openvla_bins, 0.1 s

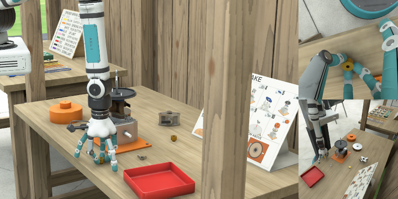R -163 200 1601, 0 96 28, 63 -22 75, 18, tips 0 -18 147, 89 -29 145, 10 12 147, -10 13 148, -89 -29 145. Base. Camera 1395, 0 -96 -28

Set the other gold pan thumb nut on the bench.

128 127 128 128 129 128 30 128 128 128 128 128 128 128 128 128 128 128 128 128 128 128 128 128 128
